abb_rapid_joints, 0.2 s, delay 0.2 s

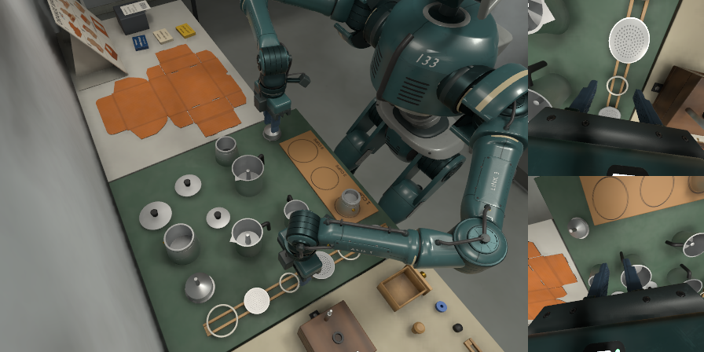R joints 104 39 -102 114 -81 84 -107, 399 -131 964, 0 0 -100, 0 100 0, 26. L joints 77 39 -84 81 81 -86 41, 532 219 856, -1 -1 -100, 1 100 -1, 65. Torso joints 371. Base. Camera 750 447 1674, -28 -50 -82, -87 49 0
T_ROB_R: MoveAbsJ [104.1,39.4,-101.5,114.5,-81.1,83.6,-106.7], vmax, fine, tool0;
T_ROB_R: g_MoveTo 26.5;
T_ROB_L: MoveAbsJ [76.8,38.5,-84.5,80.7,80.8,-85.6,41.4], vmax, fine, tool0;
T_ROB_L: g_MoveTo 64.7;
Set_torso [371.4];
Set_base [0.0,0.0,0.0];

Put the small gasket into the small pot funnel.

T_ROB_L: MoveAbsJ [75.6,36.1,-86.7,74.0,80.3,-81.7,37.6], vmax, fine, tool0;
